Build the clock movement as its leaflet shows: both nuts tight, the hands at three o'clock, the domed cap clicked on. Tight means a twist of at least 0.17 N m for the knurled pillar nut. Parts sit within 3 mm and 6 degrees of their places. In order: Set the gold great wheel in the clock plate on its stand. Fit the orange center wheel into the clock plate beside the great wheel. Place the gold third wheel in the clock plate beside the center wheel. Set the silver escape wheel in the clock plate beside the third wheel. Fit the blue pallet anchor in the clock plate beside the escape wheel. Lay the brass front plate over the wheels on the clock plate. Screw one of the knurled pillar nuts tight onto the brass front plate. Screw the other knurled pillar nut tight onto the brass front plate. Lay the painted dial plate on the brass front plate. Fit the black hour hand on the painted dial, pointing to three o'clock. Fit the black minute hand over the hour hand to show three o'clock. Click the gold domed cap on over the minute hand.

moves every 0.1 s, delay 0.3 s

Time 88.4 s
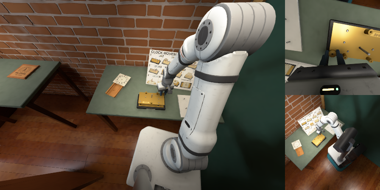C556 R540659357500600500400500505023e543525303

R499500500500563499500
R498500500500563500500
R498500500500563500500
R498500500500563500500
R498500500500563500500
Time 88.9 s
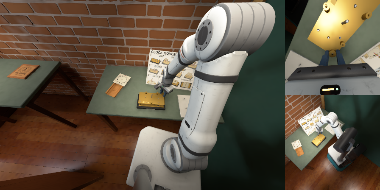C556 R541659357500600500449500586023e543525303

R498500500500564500500
R498500500500564500500
R498500500500563500500
R498500500500559500514
R499500500500539500510
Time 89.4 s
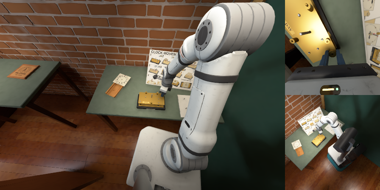C556 R541659356500600500553500585023e543525303

hold
R499500500500503500500
hold
hold
hold
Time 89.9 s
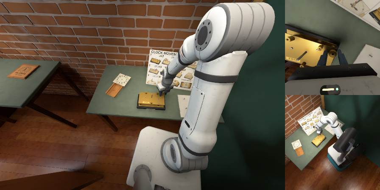C556 R540659356500600500594500533033e543525303

hold
hold
R500500500500476500500
R500500500500451500500
R500500500500438501500
R500499500500437501500
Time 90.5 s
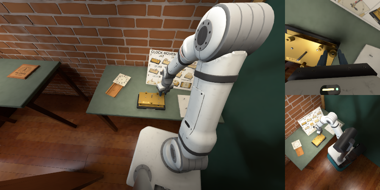C556 R540660356500600500594500534033e543525303

R501499500500437501500
R500500500500437500500
R500500500500437500500
R500500500500437501500
R500500500500437501500
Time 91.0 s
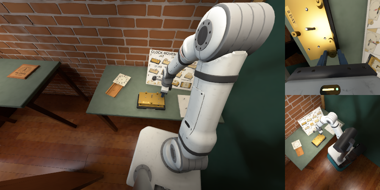C556 R540659356500600500515500599033e543525303

R500500500500437501500
R500500500500437500500
R500499500500437500500
R500500500500437500500
R500500500500437501500
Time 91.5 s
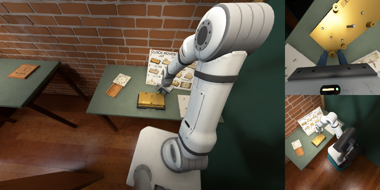C556 R540660356500600500419500559033e543525303

R500500500500437501500
R500499500500437500500
R500500500500437500500
R500500500500437500500
R501500500500437501500
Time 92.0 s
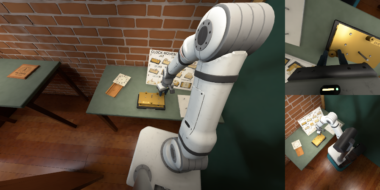C556 R540659357500600500416500445033e543525303

R500499500500437501500
R500500500500437500500
R500500500500437500500
R500500499500437501500
R500499500500437501500
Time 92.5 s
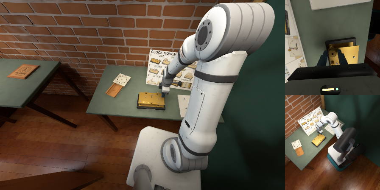C556 R540659357500600500499500400033e543525303

R500500500501437501500
R500500500501441500485
R500500499500462500500
R500499500500484500500
hold
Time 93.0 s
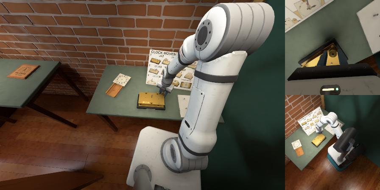C556 R540660357500600500589500454033e543525303

R499500501
hold
R499500501500500500493
hold
R499500501500500500504
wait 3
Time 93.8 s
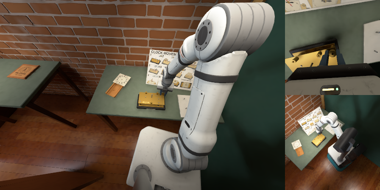C556 R540659356500600500597500477024e543525303

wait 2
R499500501500525500500
R499500501501550500500
R499500501501563500500
R499500501500564500500
R499500501500564500500
R499500500500564500500
R499500500500564499500
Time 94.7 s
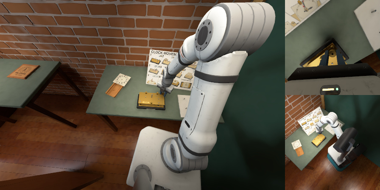C556 R540659356500600500572500431024e543525303

R500500500500564500500
R500500500500564500500
R499500500500564500500
R499500500499564500500
R499500500499563500500
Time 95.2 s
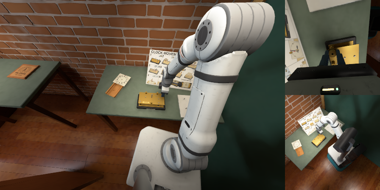C556 R540660356500600500471500404024e543525303

R499500499500563500500
R499500499500563500500
R499500499500563500500
R499500499499563500500
R499500499499563500500
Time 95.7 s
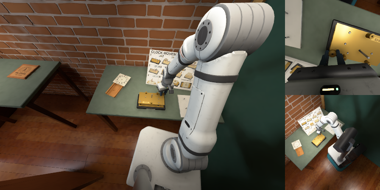C556 R540660357500600500402500483024e543525303

R499500499500563500500
R498500500500563500500
R498500500500563500500
R498500500500563500500
R499500500500563500500
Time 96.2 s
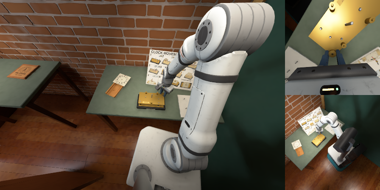C556 R541660357500600500440500580024e543525303

R499500500500563500500
R499500500500563500500
R499500500500563499500
R499500500500559499514
R499500500500539500510
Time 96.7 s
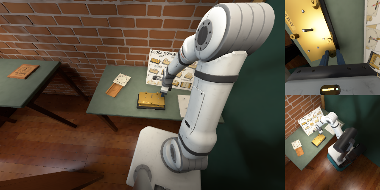C556 R541660357500600500553500585023e543525303

hold
R499500500500503500500
hold
hold
R500500500500475500500
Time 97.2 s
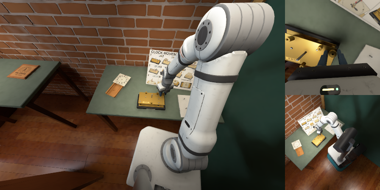C556 R540660357500600500594500533033e543525303

R500500500500451500500
R500500500500438500500
R500500500500437501500
R500500500500437501500
R501500500500437501500
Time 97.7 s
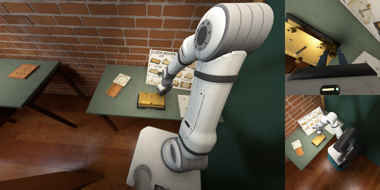C556 R540660357500600500579500561033e543525303

R500499500500437500500
R500499500500437500500
R500500500500437500500
R500500500500437501500
R500500500500437501500
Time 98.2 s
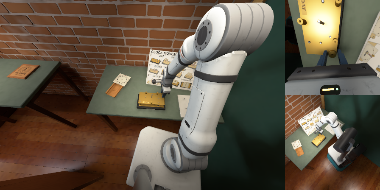C556 R540660357500600500482500598033e543525303

R500500500500437500500
R500500500500437500500
R500500500500437500500
R500499500500437501500
R500500499500437500500
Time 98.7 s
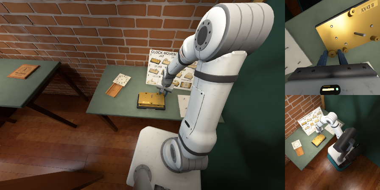C556 R540660357500600500404500529033e543525303

R500500500500437500500
R500500500500437500500
R500499500500437501500
R500499500500437501500
R500500500500437500500
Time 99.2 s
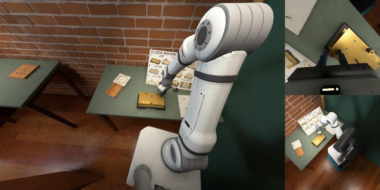C556 R540660356500600500431500428033e543525303

R500500500500437500500
R500500500500437501500
R500500500500438501500
R500500500501438501500
R500500499501441500485
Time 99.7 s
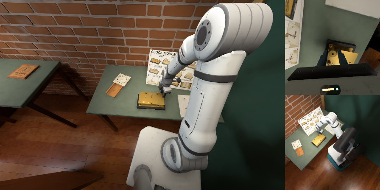C556 R540660357500600500532500405033e543525303

R500499499500461500500
R500500500500484500500
R500500501500497500500
hold
hold
